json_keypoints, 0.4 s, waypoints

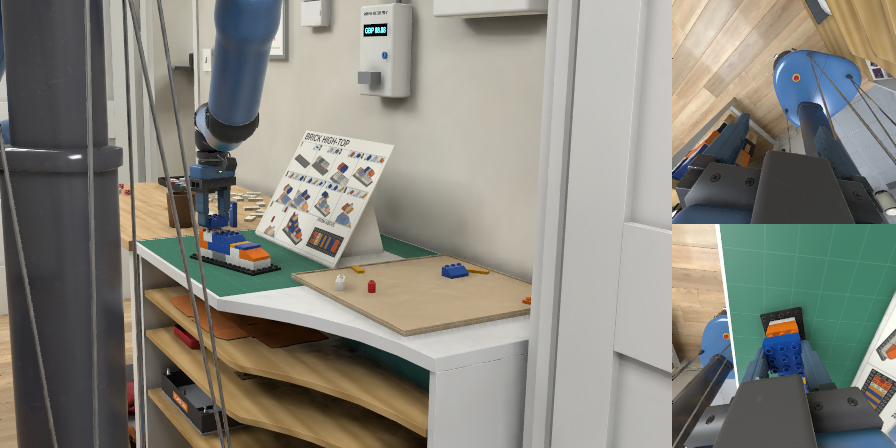R 546 121 94, 0 0 -100, 91 -41 0, 46. L 134 225 100, -9 -1 -100, 0 -100 1, 94. Base. Camera -1097 -796 451, 92 35 -19, 36 -93 1
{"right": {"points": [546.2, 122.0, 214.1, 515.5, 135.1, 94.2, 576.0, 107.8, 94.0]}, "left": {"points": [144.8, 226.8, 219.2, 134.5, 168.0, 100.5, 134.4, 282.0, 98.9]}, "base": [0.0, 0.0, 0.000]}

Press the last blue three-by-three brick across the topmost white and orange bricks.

{"right": {"points": [547.8, 122.1, 207.2, 521.2, 133.1, 87.3, 573.4, 110.1, 87.2]}, "base": [-0.1, 0.1, 0.000]}
